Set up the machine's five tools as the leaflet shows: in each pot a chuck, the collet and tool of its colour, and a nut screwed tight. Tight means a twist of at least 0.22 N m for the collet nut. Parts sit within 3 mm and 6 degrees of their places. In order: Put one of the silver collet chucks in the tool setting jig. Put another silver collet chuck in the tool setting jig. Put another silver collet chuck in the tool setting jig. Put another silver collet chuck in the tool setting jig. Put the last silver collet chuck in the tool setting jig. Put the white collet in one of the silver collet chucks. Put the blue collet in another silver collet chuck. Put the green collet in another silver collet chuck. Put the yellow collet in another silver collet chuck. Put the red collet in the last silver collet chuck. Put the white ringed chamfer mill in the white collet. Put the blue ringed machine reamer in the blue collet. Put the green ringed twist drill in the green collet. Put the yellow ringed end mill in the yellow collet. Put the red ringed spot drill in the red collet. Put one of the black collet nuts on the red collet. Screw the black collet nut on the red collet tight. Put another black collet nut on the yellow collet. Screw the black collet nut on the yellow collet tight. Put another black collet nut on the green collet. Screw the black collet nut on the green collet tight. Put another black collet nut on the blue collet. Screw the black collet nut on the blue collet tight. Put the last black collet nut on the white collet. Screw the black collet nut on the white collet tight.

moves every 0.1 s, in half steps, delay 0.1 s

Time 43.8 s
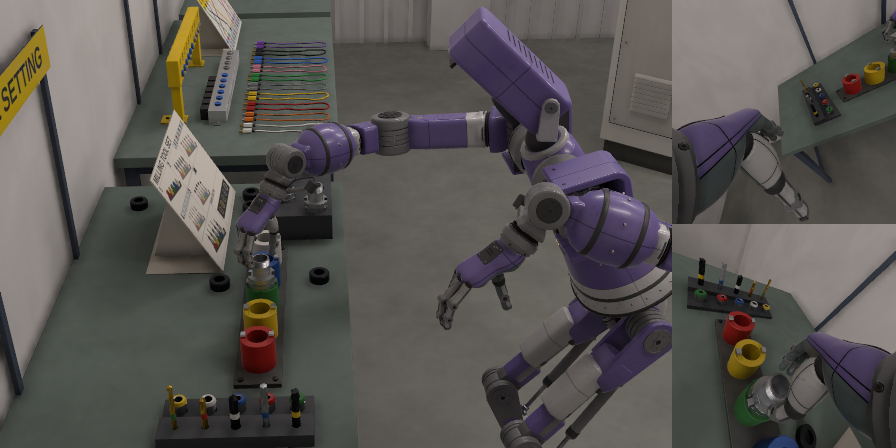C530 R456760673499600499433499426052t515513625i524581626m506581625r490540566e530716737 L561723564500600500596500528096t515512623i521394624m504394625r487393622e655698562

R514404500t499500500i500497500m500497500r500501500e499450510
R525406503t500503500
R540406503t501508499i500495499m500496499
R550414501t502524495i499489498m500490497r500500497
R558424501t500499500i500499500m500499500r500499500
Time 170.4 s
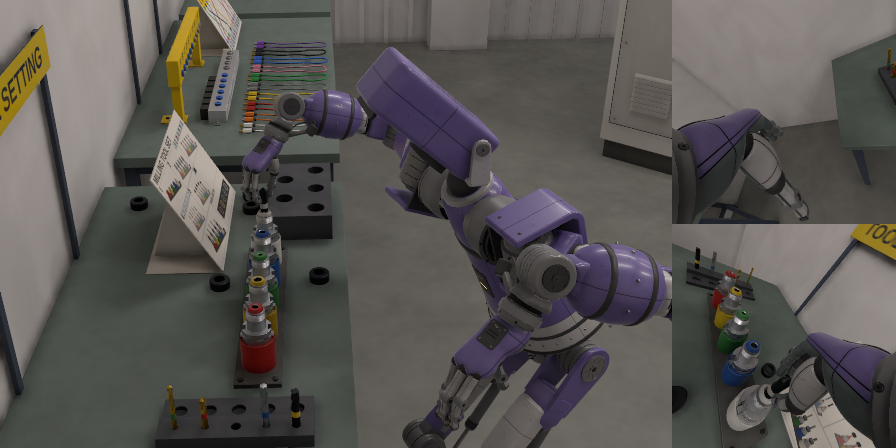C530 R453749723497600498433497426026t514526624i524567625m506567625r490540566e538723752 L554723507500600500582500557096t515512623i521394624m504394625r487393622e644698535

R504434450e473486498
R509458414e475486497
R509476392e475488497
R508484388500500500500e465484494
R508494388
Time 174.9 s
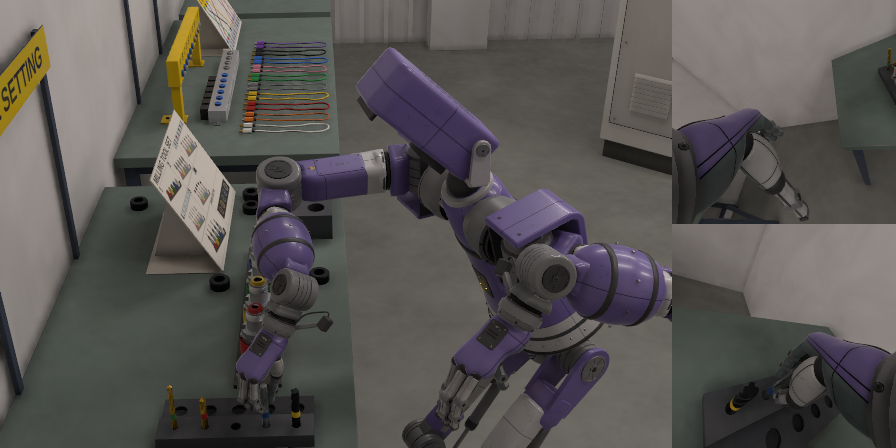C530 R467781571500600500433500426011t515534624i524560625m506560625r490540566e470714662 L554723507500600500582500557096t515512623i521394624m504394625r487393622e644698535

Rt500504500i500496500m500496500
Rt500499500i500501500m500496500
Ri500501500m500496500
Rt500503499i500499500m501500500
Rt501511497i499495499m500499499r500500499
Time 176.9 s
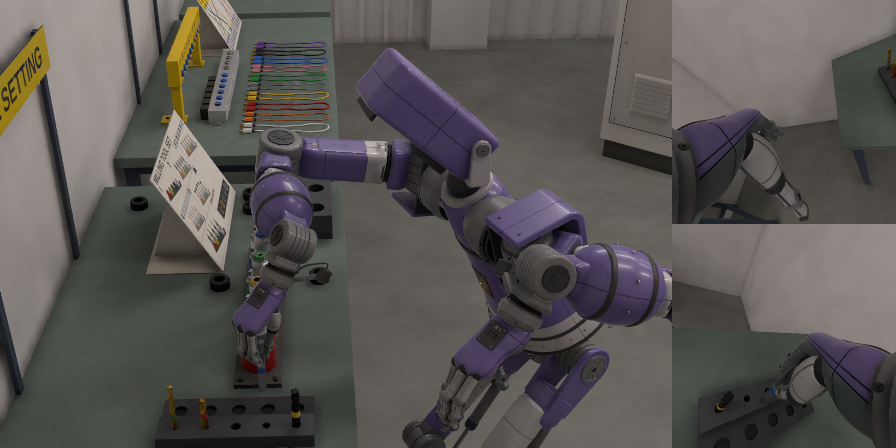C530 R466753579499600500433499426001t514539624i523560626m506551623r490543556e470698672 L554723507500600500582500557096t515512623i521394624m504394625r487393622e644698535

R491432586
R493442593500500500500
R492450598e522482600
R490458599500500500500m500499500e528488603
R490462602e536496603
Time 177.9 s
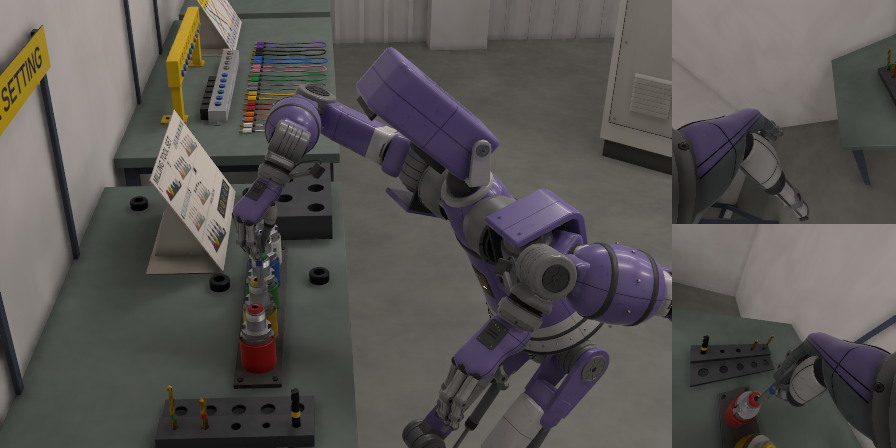C530 R461730632498600498433497426001t514539624i525559626m506551623r490543556e488698725 L554723507500600500582500557096t515512623i521394624m504394625r487393622e644698535

R489484609
R489488609t506516494i496484494m500500501
R489490609500502500500
R490492606
R489496609500500500500
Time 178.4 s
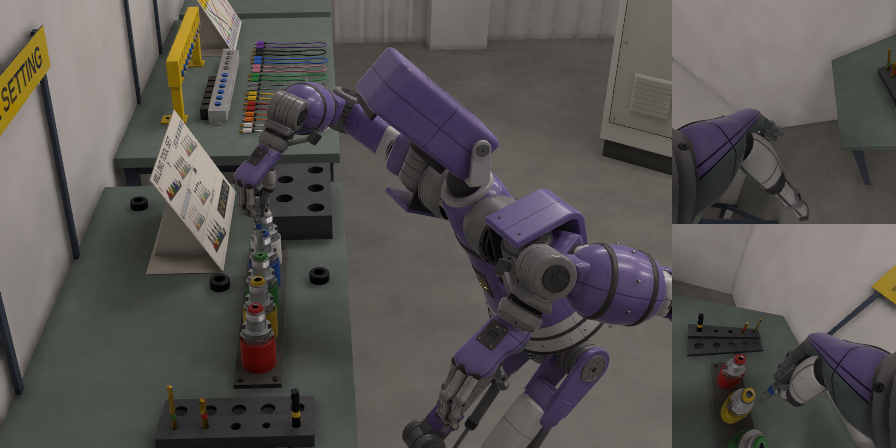C530 R458727662497600497433496426001t515539624i525559626m506551624r490543556e507708743 L554723507500600500582500557096t515512623i521394624m504394625r487393622e644698535

R489498609
R491504611e561536528 Le500498500
R491508608e555536522
R492516598500500500500e547532515
R493526588
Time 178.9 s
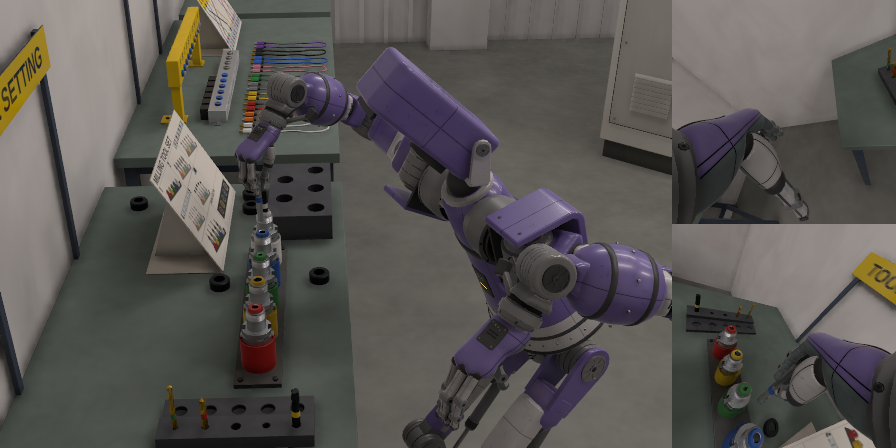C530 R455729691497600496433495426001t515539624i525559626m506551624r490543556e524717750 L554723507500600500582500557096t515512623i521394624m504394625r487393622e644698535

R495530555i496483493m500501500
R497530528
R498520508
hold
hold
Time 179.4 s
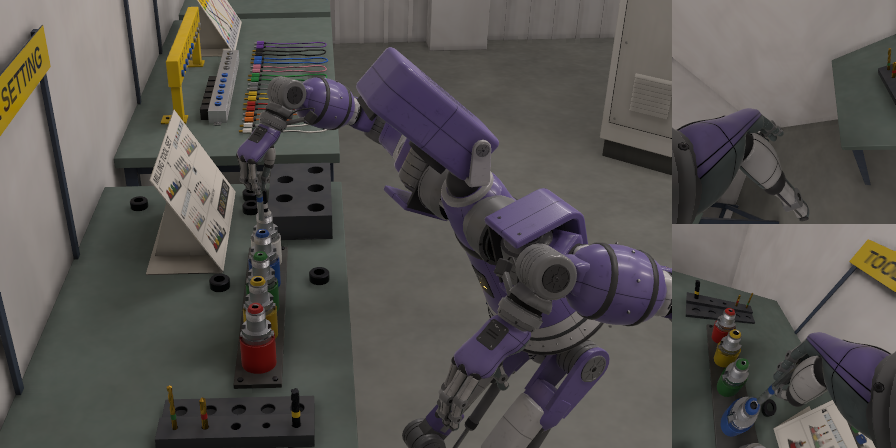C530 R455735698497600497433496426001t515539624i526559626m506552624r490543556e529719751 L554723507500600500582500557096t515512623i521394624m504394625r487393622e644698535

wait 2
R499506503496500500500
R500516507491500501500
R500526507
R499530503t507516494
R500528500
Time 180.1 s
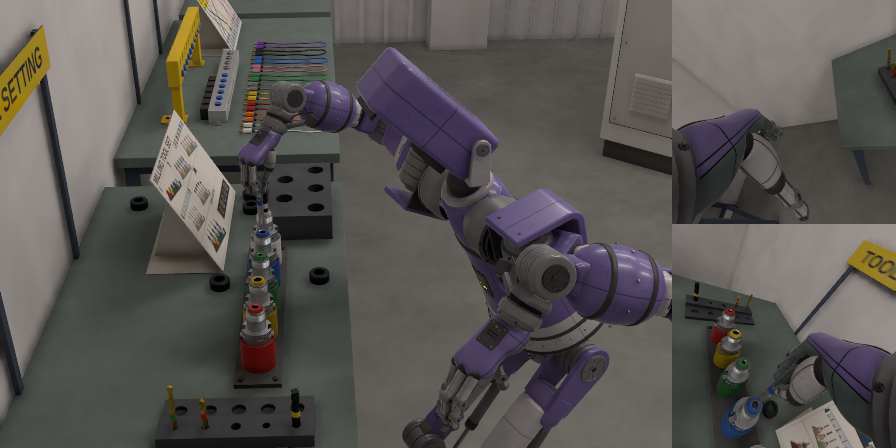C530 R454739699497600493433493426001t515539624i526559626m506552624r490543556e532721752 L554723507500600500582500557096t515512623i521394624m504394625r487393622e644698535

R500524500
R500520500
R500514500
R500508500
hold
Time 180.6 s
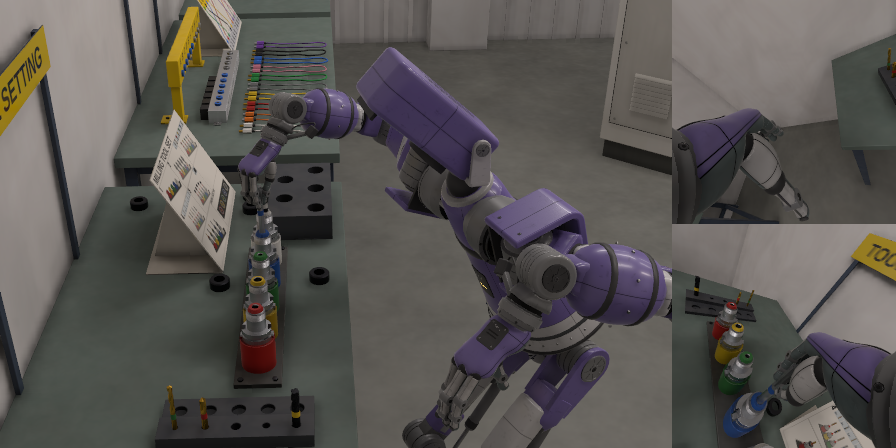C530 R454744699497600493433493426001t515539624i526559626m506552624r490543556e534721752 L554723507500600500582500557096t515512623i521394624m504394625r487393622e644698535

hold
hold
R500514500
R500530500e507508500
R500532500e510512501
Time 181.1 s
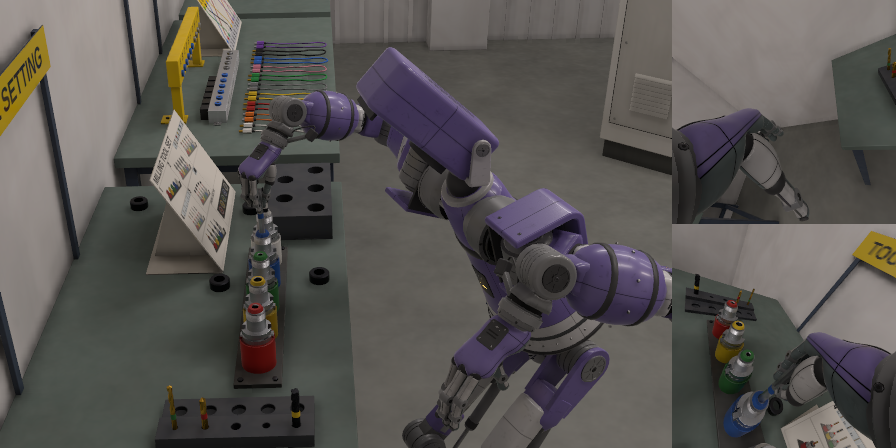C530 R454748699497600493433493426001t515539624i526559626m506552624r490543556e534722752 L554723507500600500582500557096t515512623i521394624m504394625r487393622e644698535

R500528500
R500522500
R500516500
R502510499
hold
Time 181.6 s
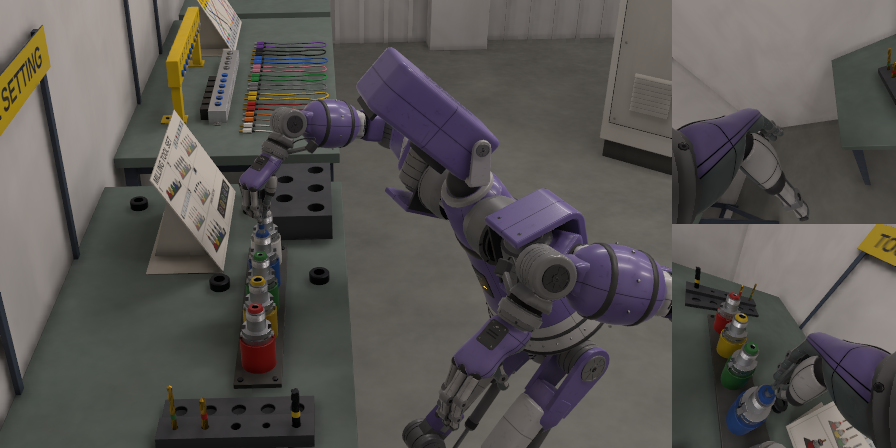C530 R454753699497600493433492426001t515539624i526559626m506552624r490543556e536723752 L554723507500600500582500557096t515512623i521394624m504394625r487393622e644698535

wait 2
Rt504508497i497492497
R500502500t499500500i500499500
R500500500t500499500i500501500m500501500
R500496500
R500476500t501499500i500501500m500502500
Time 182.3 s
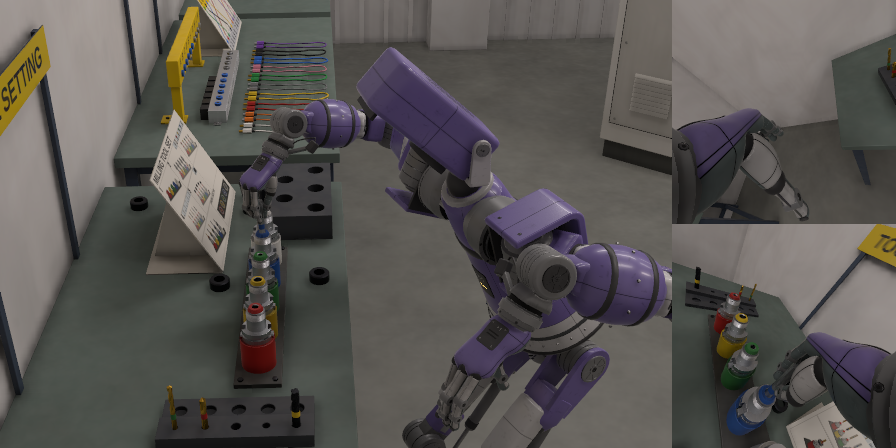C530 R455753699497600493433493426003t514538624i526560626m506552624r490543556e536723752 L554723507500600500582500557096t515512623i521394624m504394625r487393622e644698535

R500452500t501499500i500501500m500503500
R500430500t501492500i500506499m500510501r500499502
R498420494t500490500i498507499m500511501r500498506e465490494
R490428462t500492500i498504499m500509501r500497507
R481448426t500497500m501505500r500498506
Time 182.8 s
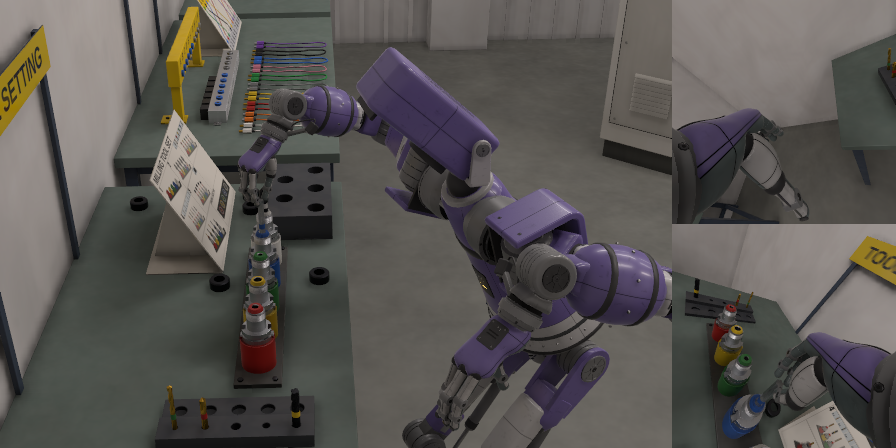C530 R454737698497600493433492427020t515529624i525567625m506562625r490541559e528720751 L554723507500600500582500557096t515512623i521394624m504394625r487393622e644698535

R476470404502500499500i499499500r500499505
R475484395502500499500r500500503
R472492390
R473498391500500500500
R474502393r500500501
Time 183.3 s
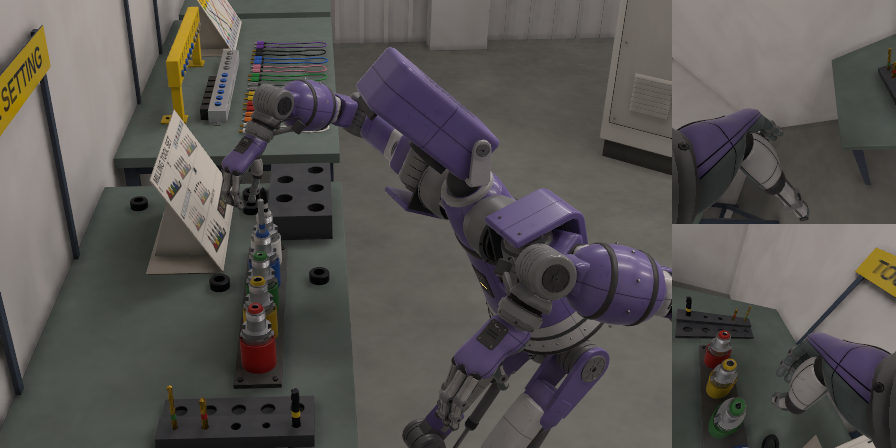C530 R448731671498600494433494426023t515528624i524566625m507566625r490540565e508709743 L554723507500600500582500557096t515512623i521394624m504394625r487393622e644698535

R474504393501500502500
R475506390503500501500e424464437
R475508390e431460433
R473512391e435468428
R473512396500500500500e438474419
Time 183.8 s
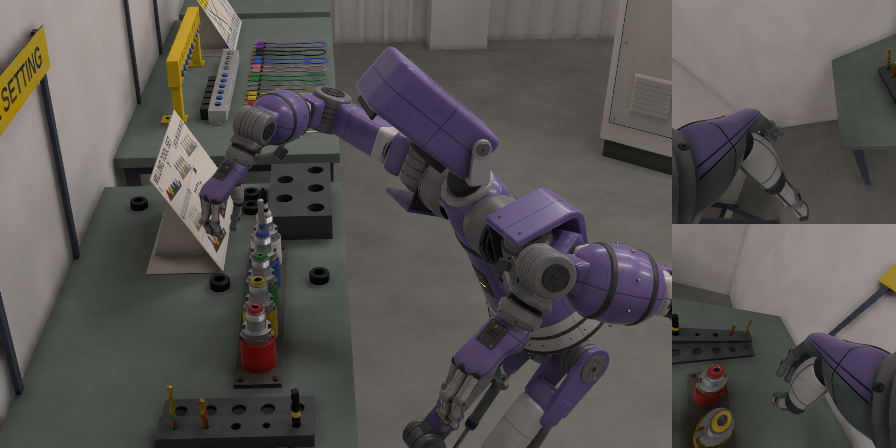C530 R441732642498600496433496426023t515528624i524566625m507566625r490540566e488699726 L554723507500600500582500557096t515512623i521394624m504394625r487393622e644698535

R472514394
R474516393503500501500
R473518391
R473522396
R472526394501500502500
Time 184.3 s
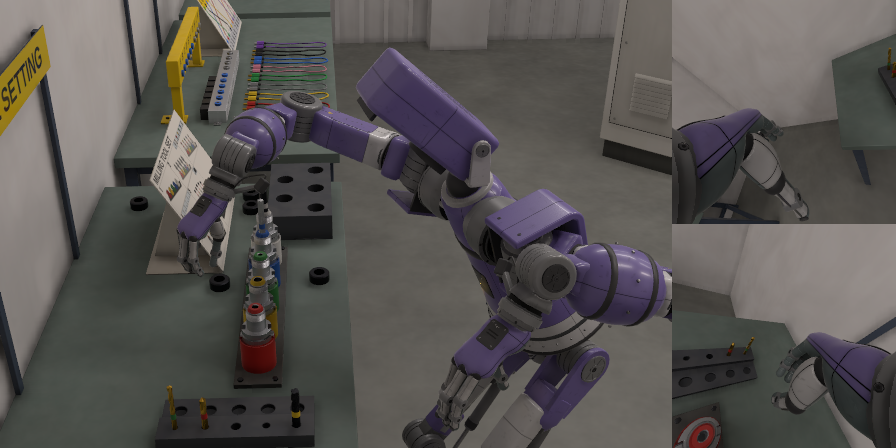C530 R434737613499600498433498426023t515528624i524566625m507566625r490540566e475696700 L554723507500600500582500557096t515512623i521394624m504394625r487393622e644698535

R473528396e474498398
R473532396500500500500
R474536400
R474544400501500502500
R475550406
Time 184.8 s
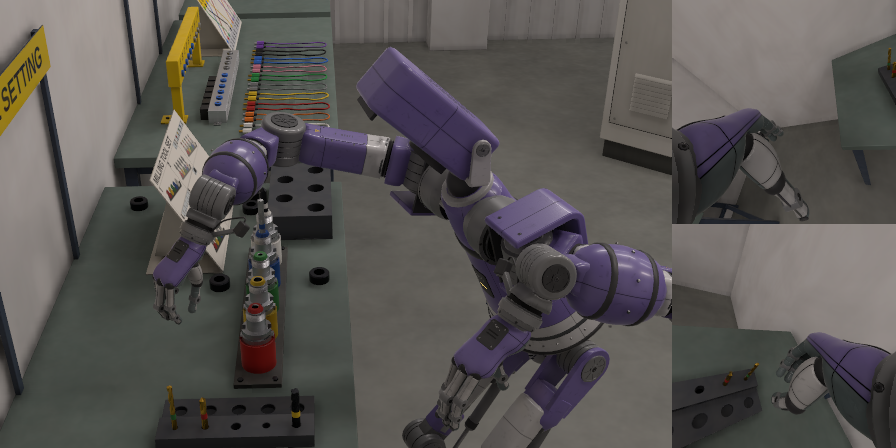C530 R428745585500600499433499426023t515528624i524566625m507566625r490540566e470699671 L554723507500600500582500557096t515512623i521394624m504394625r487393622e644698535

R478560421501500502500
R481566441e510534422
R487560465
R494544487
R497526502
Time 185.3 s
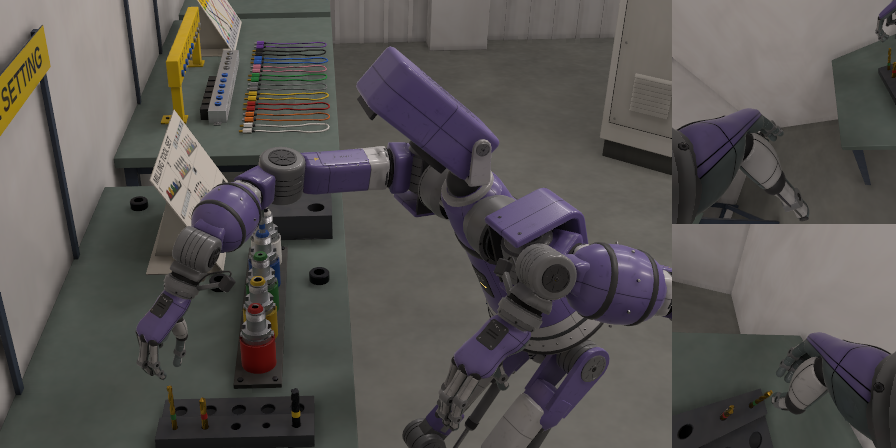C530 R424760568500600500433500426023t515528624i524566625m507566625r490540566e472707654 L554723507500600500582500557096t515512623i521394624m504394625r487393622e644698535

hold
hold
hold
hold
R498516501502502499500t500504500i500496500m500496500
R497532502i500498500m500499500r500500499
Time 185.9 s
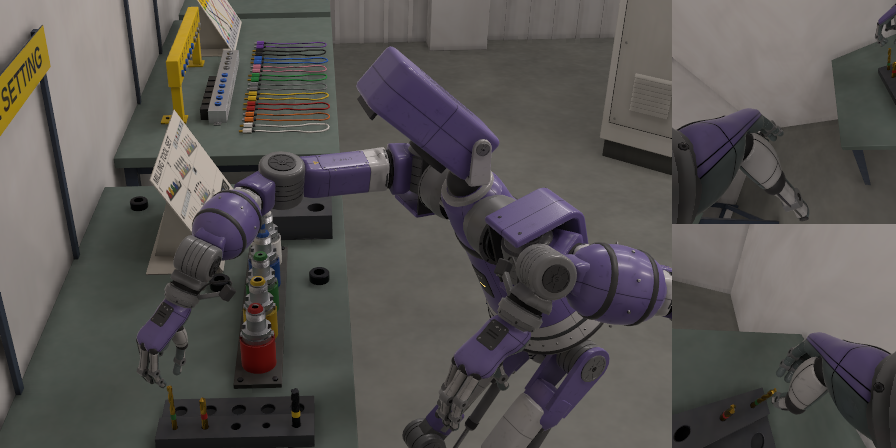C530 R423763569499600500433499426022t515528624i524566625m507566625r490540566e472708654 L554723507500600500582500557096t515512623i521394624m504394625r487393622e644698535

R498546501t500501500r500501500
R500550500t500501500i500499500m500499500
R500550500t500506498i499496499m500496499r500500499
R500550500t500503500i500495500m500496500r500499500
R500542500t500503500i500496500m500496500
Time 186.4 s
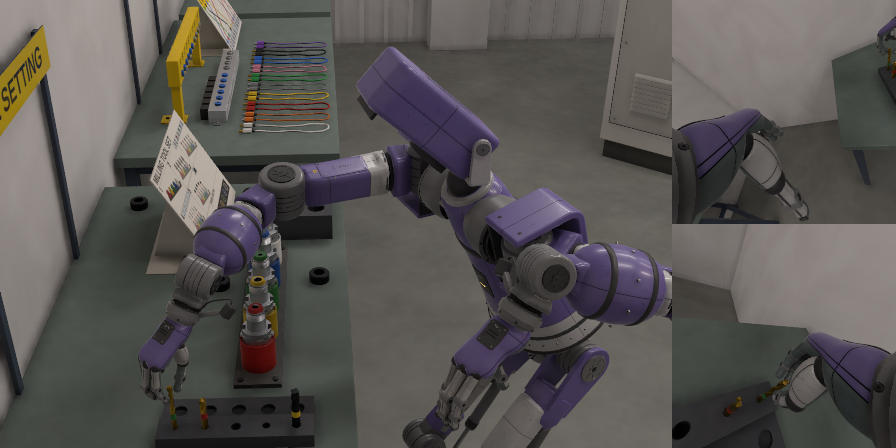C530 R423775569500600501433500426013t516534623i523562625m507562624r490541566e472715653 L554723507500600500582500557096t515512623i521394624m504394625r487393622e644698535

R500534500i500497500m500497501r500500501
R500520500t500502501i500497500m500496501
Rt500502500
R500500500t500502499m500498499r500500499
Rt500502500i500498500m500497500
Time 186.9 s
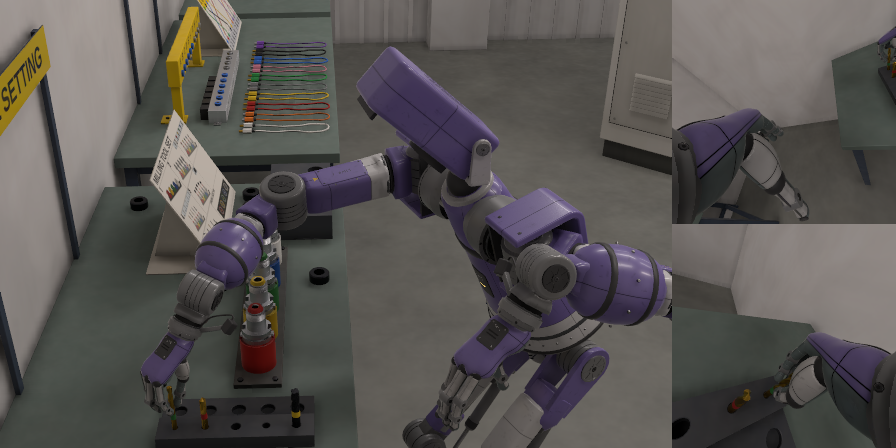C530 R423781569500600500433500426006t516536624i524557625m507557626r490540566e473718653 L554723507500600500582500557096t515512623i521394624m504394625r487393622e644698535

Rt499503500i500495500m500495500
Rt499498501
Rt500502499i499499499m500499499
Rt501509497i499498499m499498498r500500499
Rt502516495i499497498m499497497r500500497
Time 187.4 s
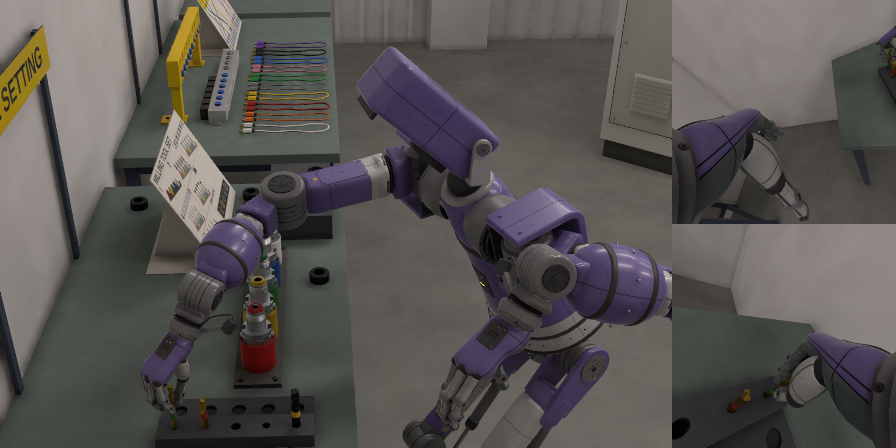C530 R423781569500600500433500426003t515535624i524554625m507553625r490540565e473718653 L554723507500600500582500557096t515512623i521394624m504394625r487393622e644698535

Rt502514495i499495498m499495497
Rt501510497i498493497r500500497
Rt500506498m500497499r500500497
Rm500499500
Rt501506498m501500501r500500497
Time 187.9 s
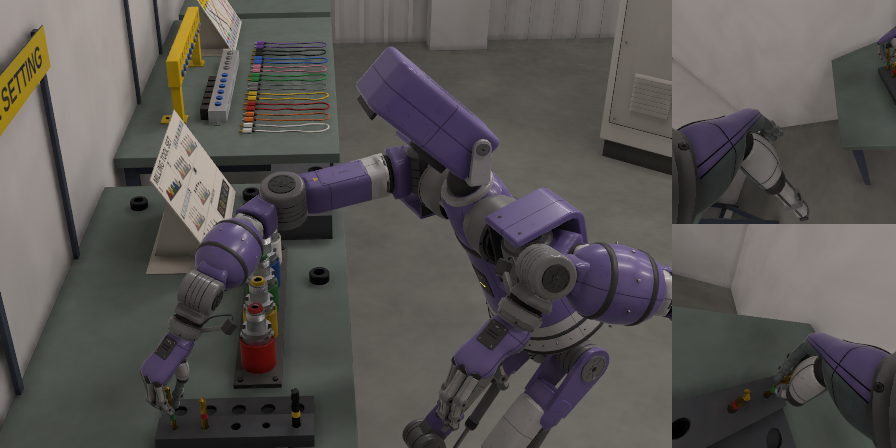C530 R423781569500600500433500426000t515540623i524556625m506551624r490540561e473718653 L554723507500600500582500557096t515512623i521394624m504394625r487393622e644698535

R500496500r500501497
R500476500e497480502
R500452500e495468503
R499430503r500501498e496460512
R503418508e495456518
